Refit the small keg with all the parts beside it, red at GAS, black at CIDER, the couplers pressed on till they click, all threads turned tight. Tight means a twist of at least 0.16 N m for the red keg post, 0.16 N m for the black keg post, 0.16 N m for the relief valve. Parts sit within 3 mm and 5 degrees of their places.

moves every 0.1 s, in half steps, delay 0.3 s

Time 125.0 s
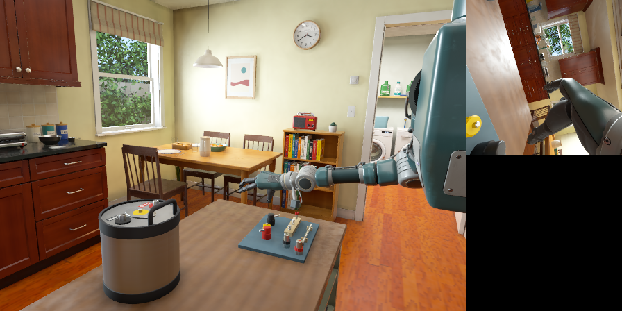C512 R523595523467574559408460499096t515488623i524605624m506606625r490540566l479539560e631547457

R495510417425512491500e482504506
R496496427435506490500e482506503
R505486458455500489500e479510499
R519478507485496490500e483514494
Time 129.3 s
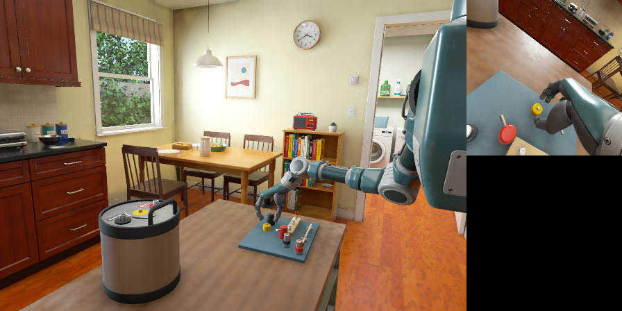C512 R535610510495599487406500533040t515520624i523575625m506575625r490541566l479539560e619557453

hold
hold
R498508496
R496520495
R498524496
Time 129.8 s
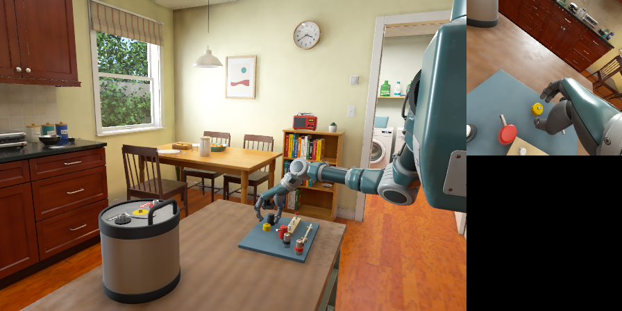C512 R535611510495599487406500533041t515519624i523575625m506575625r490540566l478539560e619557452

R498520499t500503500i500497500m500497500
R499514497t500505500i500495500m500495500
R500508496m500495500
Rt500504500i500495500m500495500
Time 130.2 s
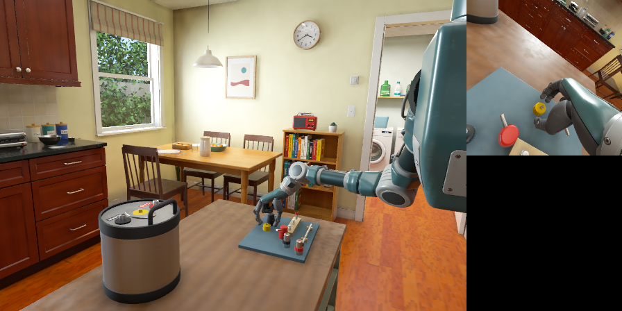C512 R535615510495599487406500533041t515519624i523575625m506575625r490540566l478539560e617558452

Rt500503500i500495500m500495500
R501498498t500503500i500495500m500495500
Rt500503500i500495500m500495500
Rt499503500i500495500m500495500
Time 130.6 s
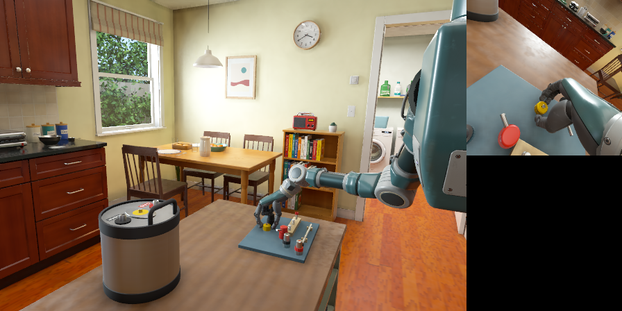C512 R534617510495599487406500533030t515524624i523569625m506569625r490540566l478539560e616559451

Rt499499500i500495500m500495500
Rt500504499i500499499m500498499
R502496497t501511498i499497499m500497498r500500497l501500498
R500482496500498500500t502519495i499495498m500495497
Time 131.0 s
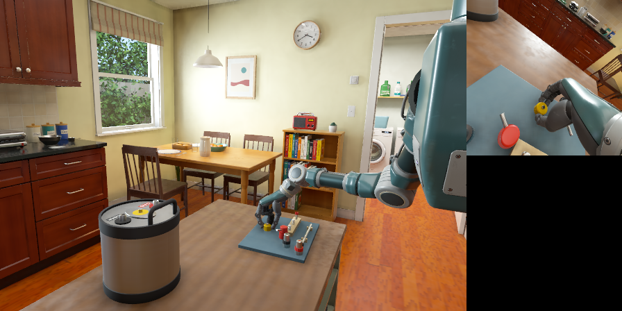C512 R534617510495599487406500533023t515526624i524564626m506564626r490540566l478539560e616559451

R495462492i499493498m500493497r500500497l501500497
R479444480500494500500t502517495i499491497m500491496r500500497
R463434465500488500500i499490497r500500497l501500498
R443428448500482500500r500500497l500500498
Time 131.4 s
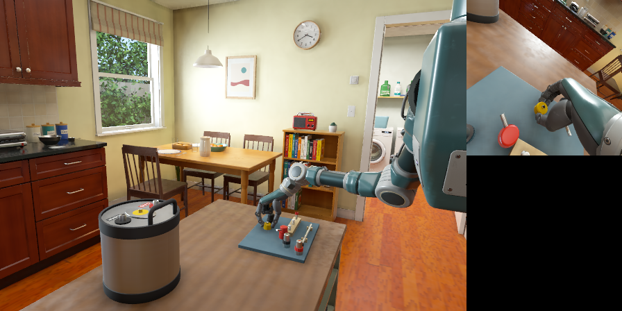C512 R534614510496599487405500533021t515528624i523564625m506564625r490540564l479539558e617558452

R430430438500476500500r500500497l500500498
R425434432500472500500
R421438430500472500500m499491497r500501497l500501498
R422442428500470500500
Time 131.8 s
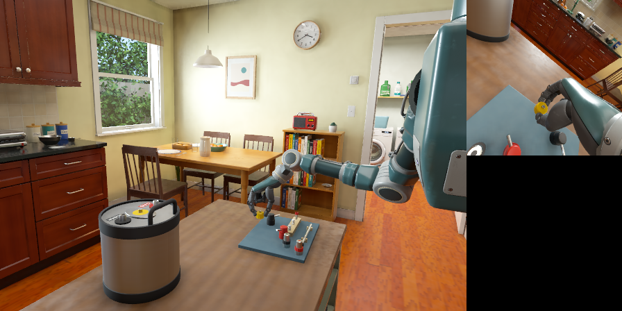C512 R525600501497599487403500523020t516528624i524563625m506563625r490540561l479540555e616556454

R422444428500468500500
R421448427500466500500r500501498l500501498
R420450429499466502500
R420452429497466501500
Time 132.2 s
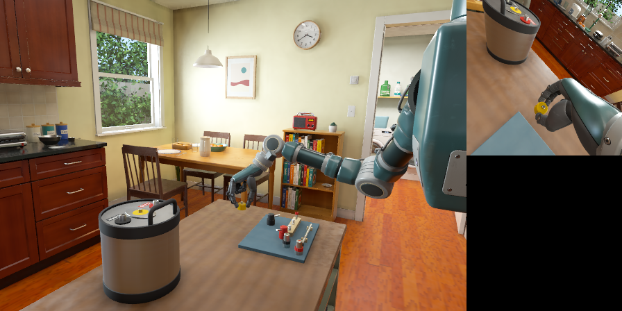C512 R508587487501599487400501500020t516528624i524563625m506563625r490541558l478540553e605554457

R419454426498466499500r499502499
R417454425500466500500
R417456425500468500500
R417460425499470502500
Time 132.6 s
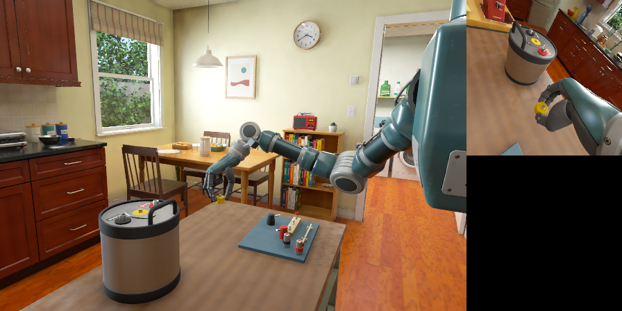C512 R490577471504599487403501475020t516528624i524563625m506563625r490542556l478541551e586551458

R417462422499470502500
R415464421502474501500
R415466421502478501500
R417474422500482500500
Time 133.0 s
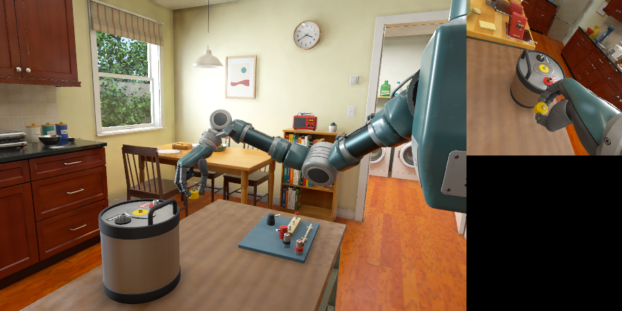C512 R471568456507599488412501452020t516528624i524563625m506563625r490543556l478541551e565545455

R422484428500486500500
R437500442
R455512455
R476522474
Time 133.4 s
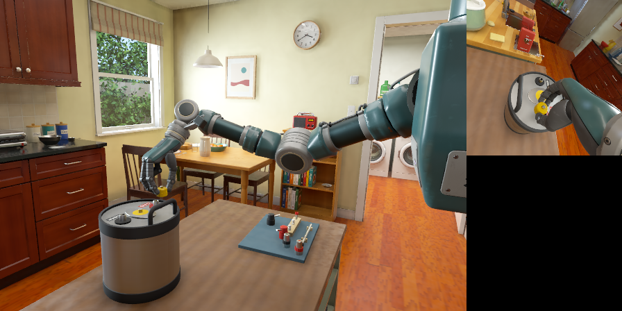C512 R452562439510599489421501438020t516528624i524563625m506563625r490543556l478541551e544534445

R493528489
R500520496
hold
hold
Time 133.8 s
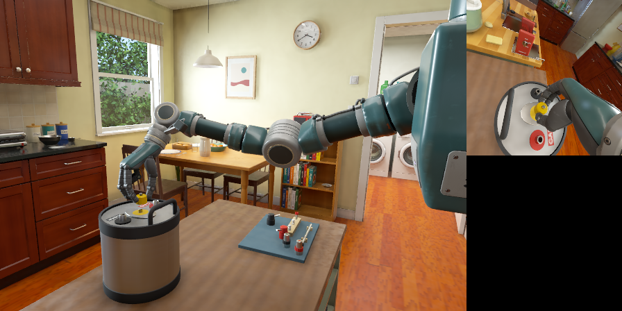C512 R444565431510599490422501437020t516528624i524563625m506563625r490543556l478541551e535528437

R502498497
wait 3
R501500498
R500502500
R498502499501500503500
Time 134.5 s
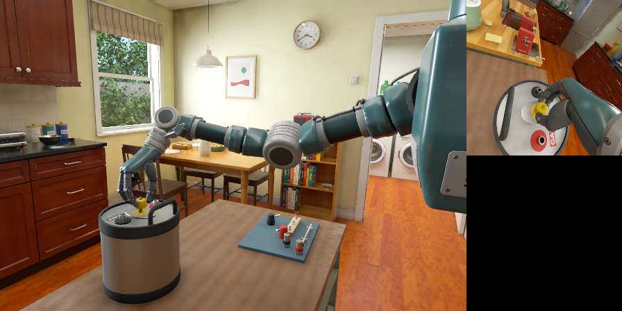C512 R443567432509599490422501437020t516528624i524563625m506563625r490543556l478541551e535529436

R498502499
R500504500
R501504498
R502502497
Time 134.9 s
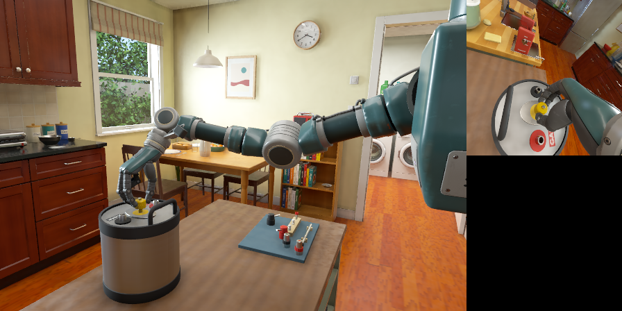C512 R443568432508599490422500437020t516528624i524563625m506563625r490543556l478541551e535529436

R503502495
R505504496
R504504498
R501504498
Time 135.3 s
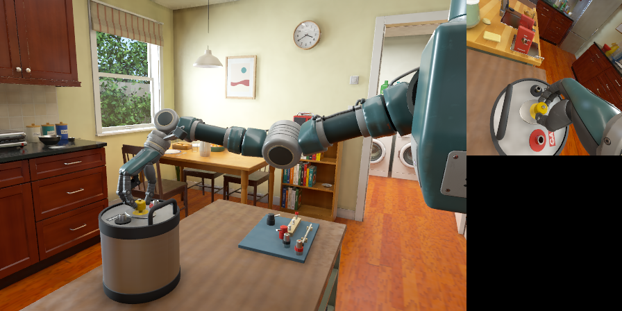C512 R443569432508599490422500437020t516528624i524563625m506563625r490543556l478541551e535529436

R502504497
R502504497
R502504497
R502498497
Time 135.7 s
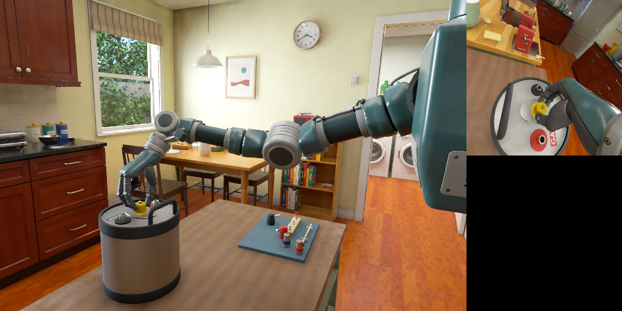C512 R443570432508599490422500437020t516528624i524563625m506562625r490543556l478541551e535529436

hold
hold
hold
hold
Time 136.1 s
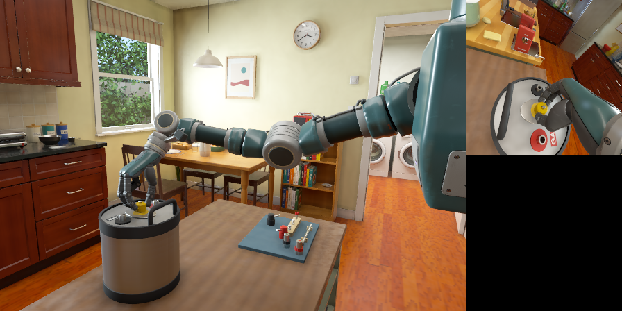C512 R443570432508599490422500437020t516528624i524563625m506562625r490543556l478541551e535529436

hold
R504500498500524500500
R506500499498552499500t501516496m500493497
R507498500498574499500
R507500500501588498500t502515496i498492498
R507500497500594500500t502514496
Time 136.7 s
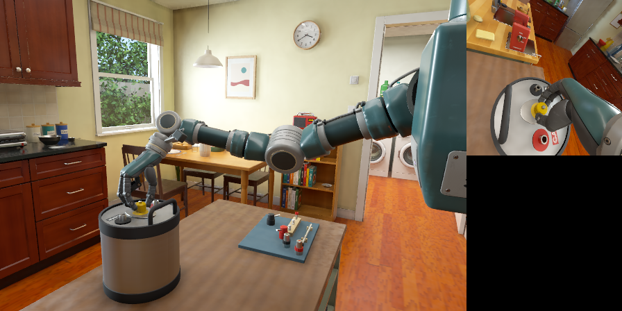C512 R443570432507599489415500447020t516528624i524563625m506563625r490543556l478541551e537532437

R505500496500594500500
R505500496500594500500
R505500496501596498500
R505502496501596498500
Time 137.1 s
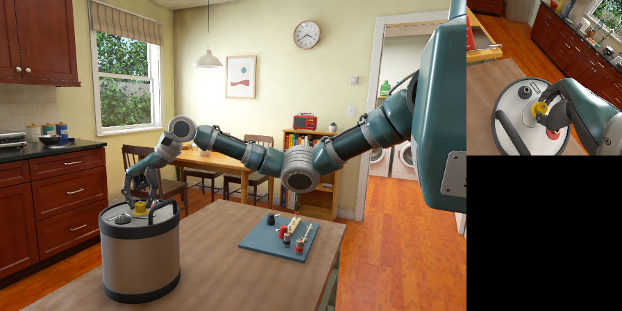C512 R443570432499599486400500509021t515529624i524564626m506564625r490543556l478541551e547545438

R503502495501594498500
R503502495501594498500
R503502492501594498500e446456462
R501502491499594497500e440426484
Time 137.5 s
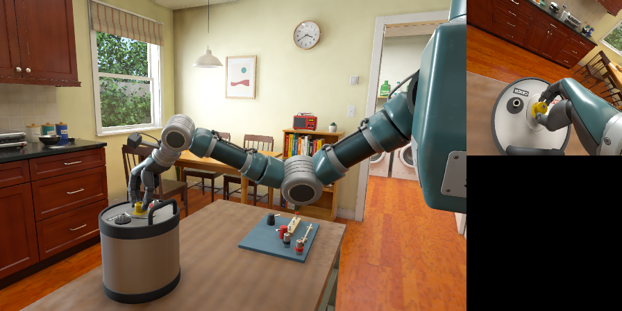C512 R443570432490599490430500572021t516528624i524564626m506563625r490543556l478541551e545550430

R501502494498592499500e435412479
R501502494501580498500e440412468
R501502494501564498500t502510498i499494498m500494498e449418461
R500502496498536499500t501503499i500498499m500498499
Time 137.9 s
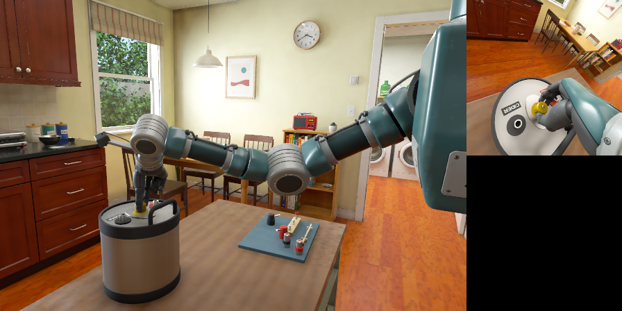C512 R443570432486599499494500600020t515528624i524564626m506563625r490543556l478541551e535542422

R502502497t500499500i500501500m500501500
Rt500499500i500501500m500501500e498492503
Rt500498500i500502500m500502500
Rt500498500i500502500m500502500
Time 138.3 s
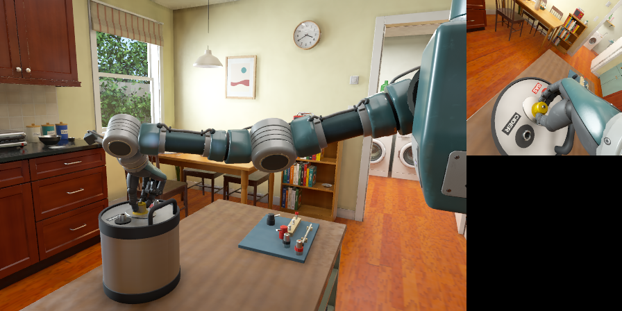C512 R443570432487599505532499595022t515527624i524564625m506564625r490543556l478541551e525527415

Rt500497500i500503500m500503500
R502496497500496500500t500499500
R501494498502474501500i500503500m500502500r500499501l500499501e514506537
R501494498502448501500i500501500r500499502l501498503e530510573
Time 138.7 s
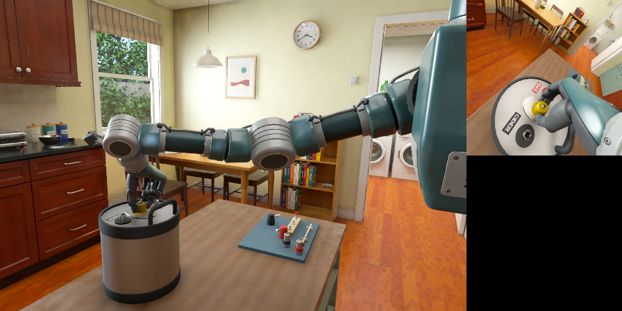C512 R443570432487599504531500595027t515525624i524567625m506566625r490543556l478541551e525526416

R503498502500426500500m500501500r500498506l501497503
R503498502498414499500e556518591
R503498499500408500500l500500502
R501496498499406502500r500500503l500501504
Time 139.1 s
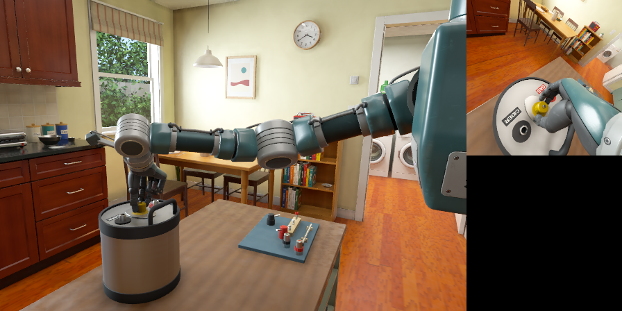C512 R443570432486599502505499600030t515524624i524569626m506569625r490542557l478540553e528528425

R500498500499406502500
R500498500499406502500r500500502l501500503
R498498499500406500500r500500502
R496496500499406502500l501500502
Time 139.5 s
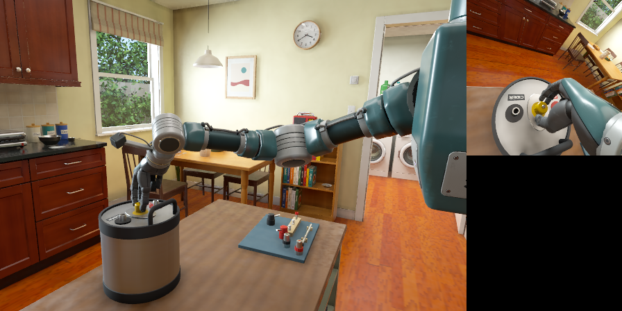C512 R444570432489599492440500580030t515524624i524569625m506569625r490541563l478539556e541531443

R496496500499410502500
R497496501499414502500r500499501l500500501
R497496501499416502500
R497498498499418502500
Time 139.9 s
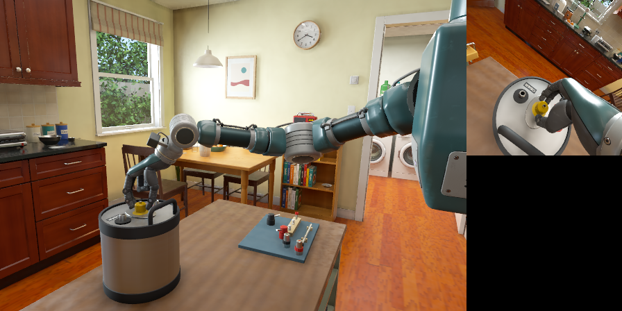C512 R444570432498599487402501522030t515524624i524569625m506569625r490541565l479539559e549530452

R499498494501424503500
R500500493501432503500
R500498496500450500500t500504500i500495500m500495500
Re474474474
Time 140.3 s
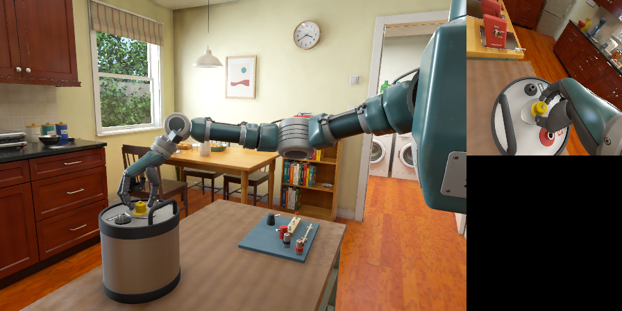C512 R443570433506599487408501461030t515524624i524569625m506569625r490540566l479539560e545527450

Ri500494500m500495500
Rt500499500i500494500m500495500
Rt500501500i500498499m500498499
Rt501507498i499496498m500496498r500500499l500500499
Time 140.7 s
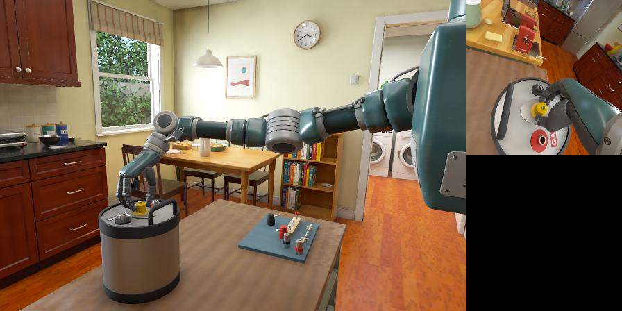C512 R443570432509599489423500437024t515526624i524565626m506565626r490540566l479539560e536522443

Rt501514497i499495498m500495497r500500497l501500497
R504498498500514500500t501515496i499494498m500494497
R504498498500538500500i499493499r500500497l501501497
R506498499502560501500i499493498m500493498r500500497l501501497
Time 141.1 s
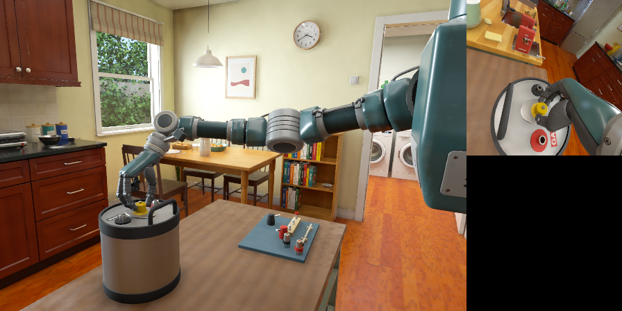C512 R443570432509599489423500437022t515527624i524564625m506564625r490540565l478539559e536521443

R506498499500574500500t502513497
R504498498500580500500i498492497r500500497l500500498
R504498498500582500500r500501497l500500498
R505498496500582500500
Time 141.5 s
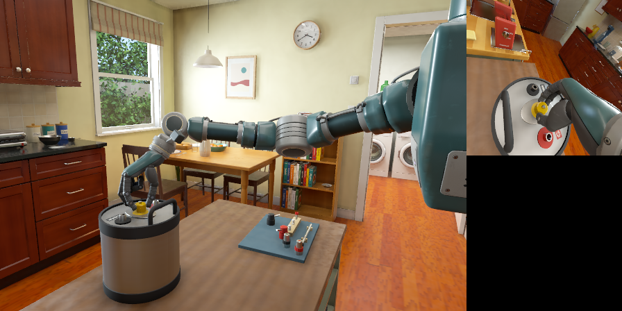C512 R443570433505599488406501465021t514529624i524564626m506565625r490540561l479540555e543525449

R503498495500586500500r500501498l500501498
R503498495500592500500
R503498495500594500500
R503498495500594500500i499492498r500501499l500501499
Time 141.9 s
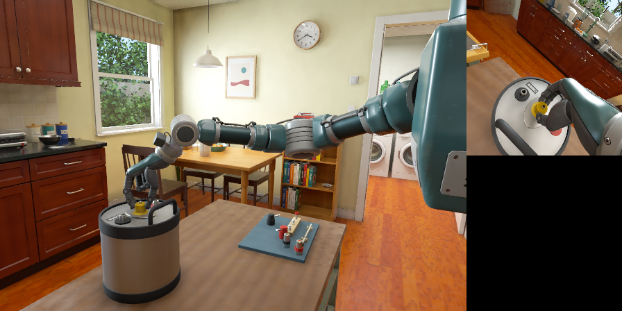C512 R443570433497599487403500525021t515529624i524564625m506564625r490541558l479540553e550528454

R501498494500596500500
R501500494498596499500
R501500494498594499500r499501499
R501500494499592497500e433470407
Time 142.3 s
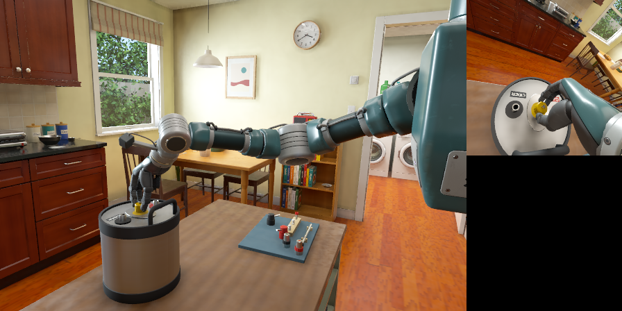C512 R443570432488599492442500582021t515528624i524564625m506564625r490542557l478541552e544531447

R501500491499582497500e438452414
R501502491501566498500t503511498i499494499m500495498e447440427
R501500494501538498500t501504499i499498499m500498499e466454453
R500500496498510499500t500499500i500501500m500500499
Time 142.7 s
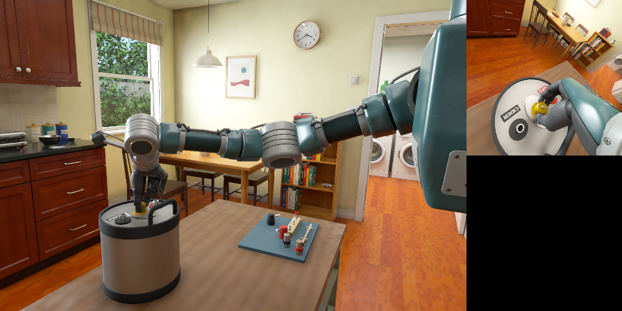C512 R443570432486599501508500600021t514528624i524563625m506564625r490542556l478542551e531529429

R502500497498478499500t500498500m500501500e510498530
R503498499500452500500t500498500i500501500m500501500
R503498499500428500500t500497500i500502500m500501500
R503500499498414499500t500497500i500503500m500503500e554510590
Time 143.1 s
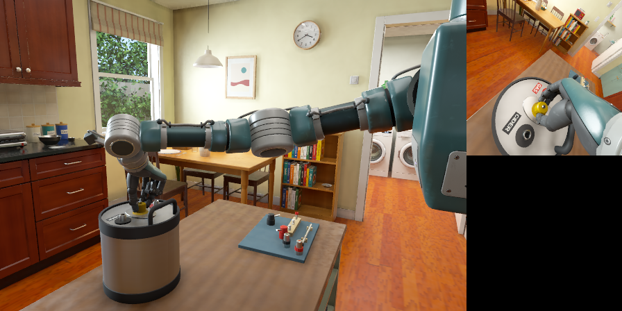C512 R443570432487599505529499596023t514527624i524565626m506566625r489542556l478542551e524521421

R503500499498408499500t500498500
R500498500500406500500i500502500m500503500r500499501l500500501
R500498500500406500500t501500500m500501500r500499504l501498503
R500498500499406502500l501497504
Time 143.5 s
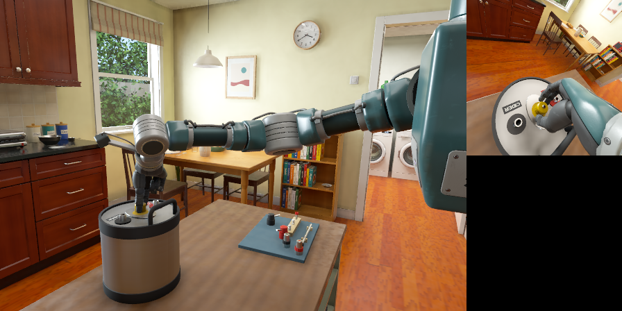C512 R443570432487599497474500596029t514524624i524568626m506568625r489542556l478542551e533523438

R500498500499406502500r500499507l500499503
R498498499499406502500i499500500l500500502
R498498499499412502500r500499505l501500502
R497498501499420502500r500500502l501500502
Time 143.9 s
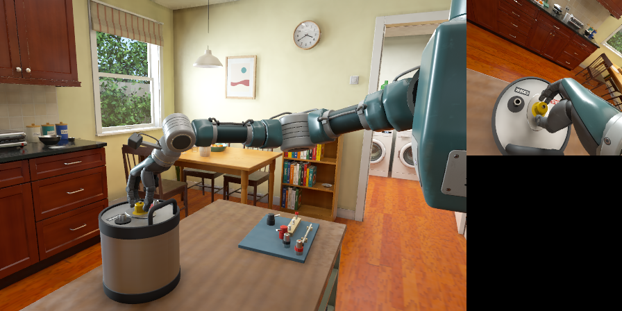C512 R444570432493599489417500556031t515524624i524569626m506570625r490541560l478539554e545524452

R497496501500422500500r500500502
R497498498500422500500l500500502
R498500496499424502500
R500500496499430502500l500500502
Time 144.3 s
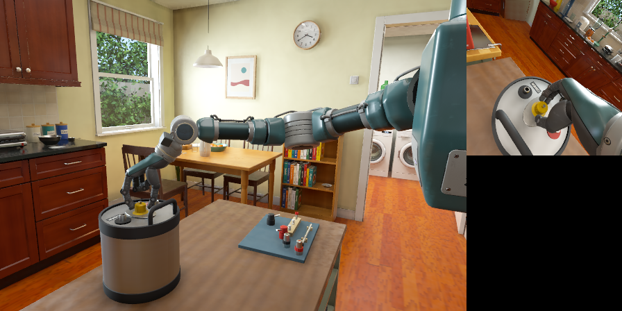C512 R444570433501599487400501495031t515524624i523569626m506570625r490540565l479539557e549523456

R501500494502440501500t500503500i500496500m500496500
R503498495502466501500t500504500i500494500m500495500e463476468
Rt500504500m500495500
Rt501499500i500494500m500494500
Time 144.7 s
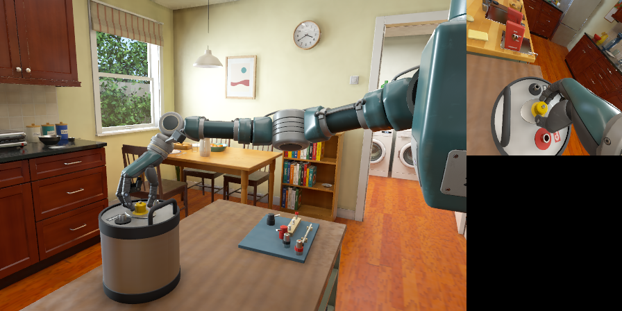C512 R443570433508599488417500444030t515524624i523569626m506569625r490540566l478539559e541521448

Rt501500500i500498500m500499500
Rt501506498i500496498m500497498r500500499l501500499
Rt501512497i499494497m500495497r500500497l501500497
R503500499500506500500t501515497i499492498m500493497
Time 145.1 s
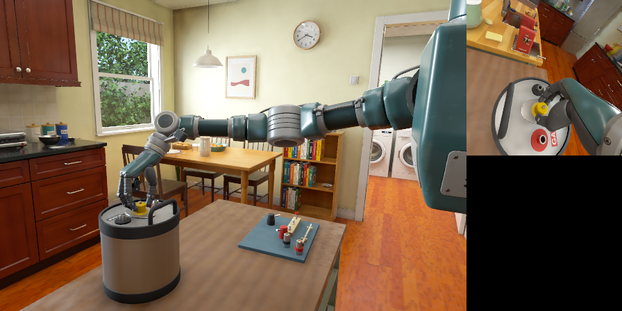C512 R443570432509599489423500436024t515526624i524564626m506565626r490540566l478539559e537519445

R503498499500530500500t501513497i499492498r500500497
R504498500500552500500r500500497l501501498
R504498500500566500500l501501498
R504498498500572500500r500500497l500501498
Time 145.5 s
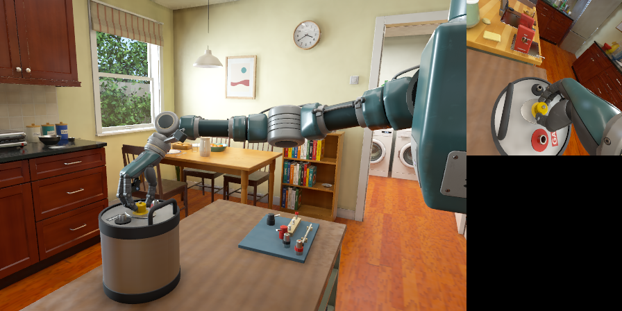C512 R443570433509599489420500440021t515528624i524563626m507564625r490540564l479540557e537519445

R504498498500576500500r500500497l500500498
R504498498500576500500e515498514
R504498498500576500500r500501497l500501498
R503498495500582500500
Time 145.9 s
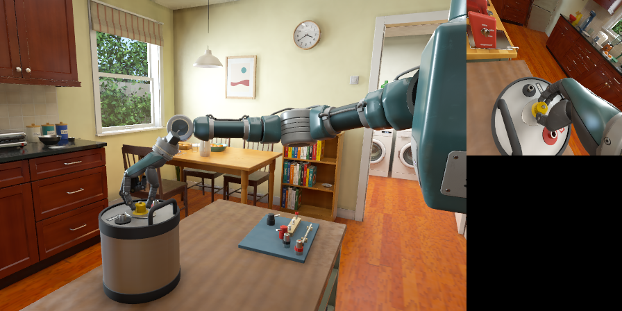C512 R443571433502599486401500485021t515528624i525564626m507565625r490540561l479541554e547521455

R503498495500588500500
R503498495500592500500
R503498495500594500500t502512497i498492497r500501499l500500499
R501498494501594498500
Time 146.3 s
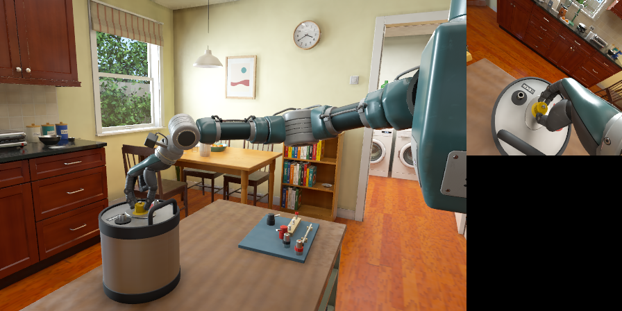C512 R443571433494599487410500544021t515528624i525564626m507565625r490541558l478541552e549521457

R501498494501594498500e437496423
R501498494500594500500r500501499
R501498494500592500500
R501500494498580499500
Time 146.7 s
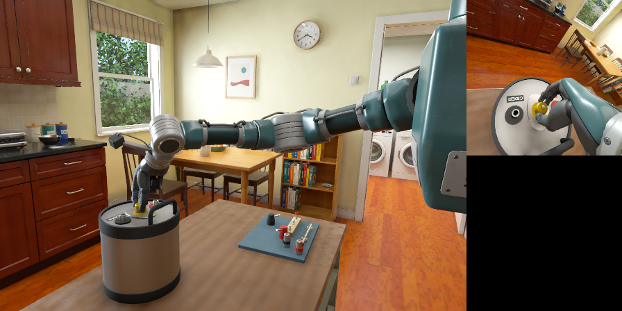C512 R443570432487599495460500592021t515528624i524563625m507564625r490542557l478542551e539523446

R501500494499564497500t502510498i499494499m499495499e453464412
R501500494501536498500t501503499i500498499m500498499
R502498497502506501500t500499500i500501500m500501500e489478491
R501498498499474502500t500498500e513494539
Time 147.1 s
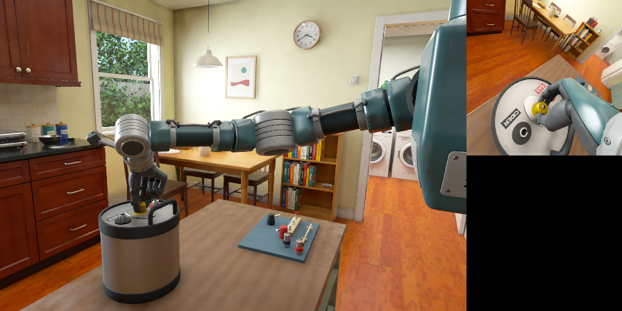C512 R443570432486599503522500598021t515528624i524563625m507564625r490543556l478542551e527521427

R502498501497448501500t500497500i499501500m500501500
R503500499500426500500t500497500i500502500m500502500e543504586
R503500499500412500500
R503498499500408500500t500499500m500502500
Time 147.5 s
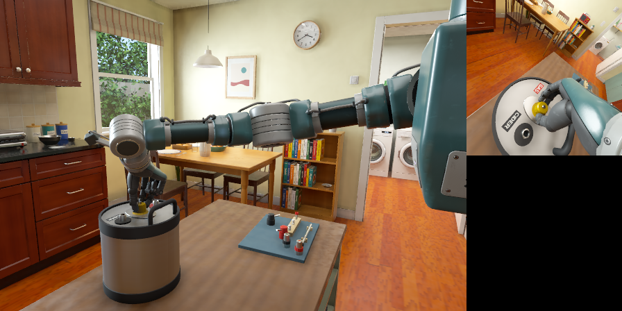C512 R443570432486599503519499598024t515527624i524565625m506566625r490543556l478542551e525517425

R502498501500406500500i500502500r500499501l500500501
R500498500500406500500r500499504l500499504
R498498499499406502500m500501500l500499503
R498498499499408502500i499501500r500499507l501498505
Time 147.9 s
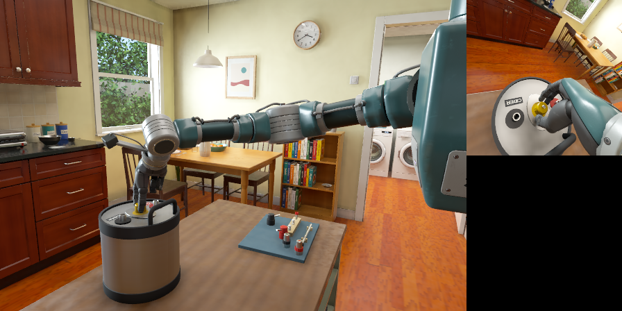C512 R443570432488599494455500589029t515524624i524567625m506568626r490543556l478542551e536517444

R500498500499410502500l501500503
R497496501499418502500r500499505l500500503
R497496501499424502500l500500502
R498498499499428502500
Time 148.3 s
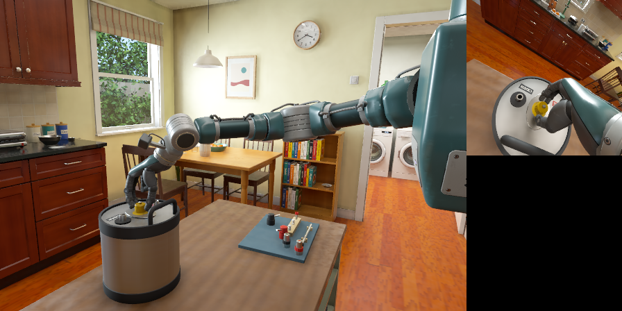C512 R444571432495599488408501539030t515524624i524569625m506569626r490541562l478540556e547518456

R498500499502428501500
R499500497502428501500l501500501
R499500497500432500500
R500500496500436500500i500499500m500498500l500499501
